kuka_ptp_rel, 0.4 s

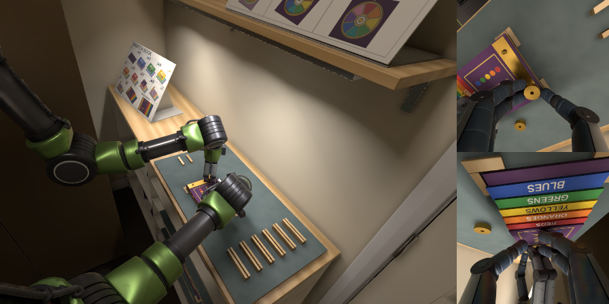R joints -24 12 82 -157 42 27, 564 116 937, -4 67 -74, -100 -5 0, 15, tips 0 -16 145, 12 16 147, -12 16 147. L joints -10 12 91 -34 -85 -118, 572 196 933, 0 -3 -100, 58 82 -2, 21, tips 0 20 144, 12 -18 146, -12 -18 146. Torso joints 735. Camera 263 -350 1527, 44 66 -61, 87 -48 11

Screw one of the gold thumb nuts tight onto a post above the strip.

R: PTP_REL {A1 -0.02, A2 -0.05, A3 0.10, A4 -0.05, A5 0.02, A6 0.05}
R: GRIP(17.4)
L: PTP_REL {A1 0.37, A2 6.39, A3 -8.89, A4 -0.96, A5 -19.99, A6 29.25}
L: GRIP(18.9)
L: SET_thumb({thumb_x 0.0, thumb_y -0.6, thumb_z 0.2})
L: SET_index({index_x 0.0, index_y 1.1, index_z 0.2})
L: SET_middle({middle_x 0.0, middle_y 1.9, middle_z 0.1})
